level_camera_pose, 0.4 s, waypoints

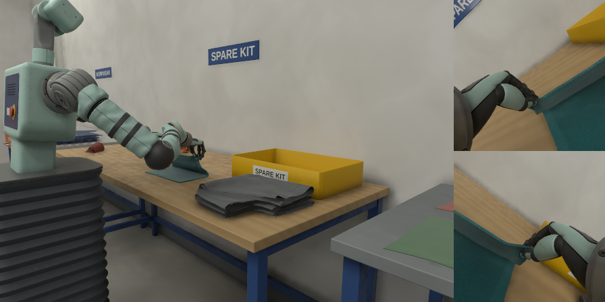R -124 256 1410, 13 92 38, 74 -34 58, 0, tips 14 33 105, 18 46 106, 3 41 105. L -299 249 1582, 39 92 9, -64 34 -69, 0, tips 12 -37 104, 18 -41 105, 2 -40 106. Base. Camera 349, 0 16 99, 100 0 0
R469564603513592538574466558000t500500500i500500500m500500500 L425562646539592509436534431000t500500500i500500500m500500500 B500500500

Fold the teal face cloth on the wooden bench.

R463571597523586546571453552000t503533482i497476488m501492495 L418570639548586519443547433000t505473485i497518491m502511493
